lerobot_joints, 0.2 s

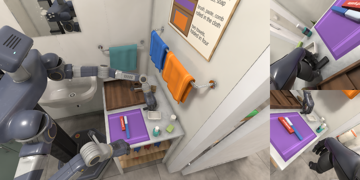R joints 94 76 -87 124 74 -63 10, 393 -289 103, 0 0 -100, 94 34 0, 32, tips 15 24 124, 21 71 125, 4 70 125, -12 71 121, -28 73 110. L joints 4 74 -69 27 98 -64 -79, 664 5 16, 18 1 -98, -3 100 0, 17, tips 16 -30 124, 21 -63 125, 4 -62 125, -13 -57 122, -28 -58 109. Torso joints 509. Base. Camera 428 -530 850, 15 66 -74, 97 -23 -1
{"right_j1.pos": 94.2, "right_j2.pos": 76.1, "right_j3.pos": -87.5, "right_j4.pos": 124.0, "right_j5.pos": 73.8, "right_j6.pos": -62.9, "right_j7.pos": 9.7, "right_grip.pos": 33, "right_thumb_x.pos": 15.1, "right_thumb_y.pos": 23.5, "right_thumb_z.pos": 124.2, "right_index_x.pos": 21.2, "right_index_y.pos": 70.7, "right_index_z.pos": 125.3, "right_middle_x.pos": 4.3, "right_middle_y.pos": 70.3, "right_middle_z.pos": 125.2, "right_ring_x.pos": -12.4, "right_ring_y.pos": 70.7, "right_ring_z.pos": 121.3, "right_little_x.pos": -28.0, "right_little_y.pos": 73.0, "right_little_z.pos": 109.6, "left_j1.pos": 3.6, "left_j2.pos": 74.2, "left_j3.pos": -68.9, "left_j4.pos": 27.2, "left_j5.pos": 97.7, "left_j6.pos": -64.2, "left_j7.pos": -79.3, "left_grip.pos": 18, "left_thumb_x.pos": 15.8, "left_thumb_y.pos": -30.2, "left_thumb_z.pos": 124.0, "left_index_x.pos": 21.2, "left_index_y.pos": -62.8, "left_index_z.pos": 125.3, "left_middle_x.pos": 4.1, "left_middle_y.pos": -62.0, "left_middle_z.pos": 125.1, "left_ring_x.pos": -12.7, "left_ring_y.pos": -56.9, "left_ring_z.pos": 121.5, "left_little_x.pos": -27.7, "left_little_y.pos": -58.3, "left_little_z.pos": 109.3, "t1.pos": 508.9, "forward.pos": 0.0, "left.pos": 0.0, "turn_left.pos": 0.0}

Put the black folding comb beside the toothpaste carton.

{"right_j1.pos": 94.1, "right_j2.pos": 76.1, "right_j3.pos": -87.5, "right_j4.pos": 123.9, "right_j5.pos": 73.8, "right_j6.pos": -63.0, "right_j7.pos": 9.7, "right_grip.pos": 33, "right_thumb_x.pos": 15.1, "right_thumb_y.pos": 23.6, "right_thumb_z.pos": 124.2, "right_index_x.pos": 21.2, "right_index_y.pos": 71.6, "right_index_z.pos": 125.3, "right_middle_x.pos": 4.4, "right_middle_y.pos": 69.6, "right_middle_z.pos": 125.1, "right_ring_x.pos": -12.4, "right_ring_y.pos": 69.9, "right_ring_z.pos": 121.2, "right_little_x.pos": -27.9, "right_little_y.pos": 73.1, "right_little_z.pos": 109.6, "left_j1.pos": 3.5, "left_j2.pos": 74.1, "left_j3.pos": -69.0, "left_j4.pos": 26.8, "left_j5.pos": 97.6, "left_j6.pos": -64.3, "left_j7.pos": -79.4, "left_grip.pos": 3, "left_thumb_x.pos": 16.6, "left_thumb_y.pos": -43.6, "left_thumb_z.pos": 120.9, "left_index_x.pos": 21.1, "left_index_y.pos": -55.3, "left_index_z.pos": 123.0, "left_middle_x.pos": 4.2, "left_middle_y.pos": -56.9, "left_middle_z.pos": 124.0, "left_ring_x.pos": -12.5, "left_ring_y.pos": -54.8, "left_ring_z.pos": 120.5, "left_little_x.pos": -27.7, "left_little_y.pos": -58.3, "left_little_z.pos": 109.3, "t1.pos": 508.7, "forward.pos": 0.0, "left.pos": 0.0, "turn_left.pos": 0.0}
